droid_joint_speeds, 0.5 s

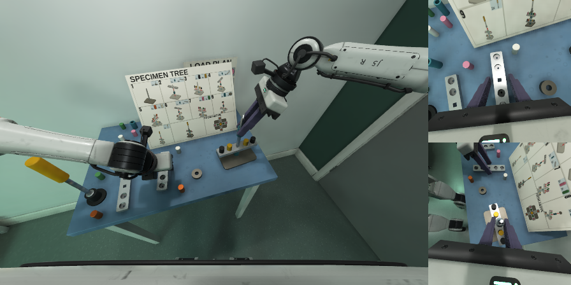R joints 101 40 -102 92 -65 66 -41, 505 -96 956, 1 42 -91, 100 -4 0, 24. L joints 97 45 -123 129 -131 69 104, 428 198 818, 42 6 -91, 15 -99 0, 52. Torso joints 342. Base. Head 0 50. Camera 147 0 1307, 64 0 -76, 0 -100 0

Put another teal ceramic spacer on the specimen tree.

[-0.21, -0.01, -0.07, -0.01, -0.14, -0.20, -0.04, 0.88, 0.00, 0.00, 0.00, 0.00, 0.00, 0.00, 0.00, 0.60, 0.000, 0.000, 0.000, 0.000, 0.00, 0.00]
